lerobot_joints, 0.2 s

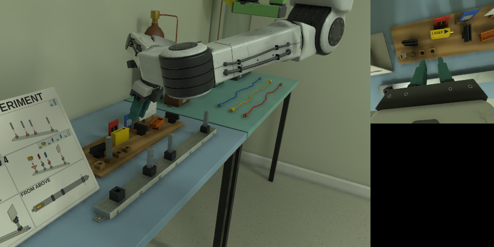R joints -68 78 95 113 -62 -75 132, 793 68 153, 35 0 -94, 1 -100 0, 30. Torso joints 469. Base. Camera 209 901 541, 41 -83 -37, -88 -47 8
{"j1.pos": -67.6, "j2.pos": 78.2, "j3.pos": 95.5, "j4.pos": 112.6, "j5.pos": -61.9, "j6.pos": -75.3, "j7.pos": 131.7, "grip.pos": 32, "t1.pos": 469.0, "forward.pos": 0.0, "left.pos": 0.0, "turn_left.pos": 0.0}

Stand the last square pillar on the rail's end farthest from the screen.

{"j1.pos": -71.4, "j2.pos": 78.4, "j3.pos": 95.6, "j4.pos": 106.1, "j5.pos": -64.6, "j6.pos": -71.2, "j7.pos": 141.5, "grip.pos": 32, "t1.pos": 469.0, "forward.pos": 0.2, "left.pos": -0.1, "turn_left.pos": 0.0}
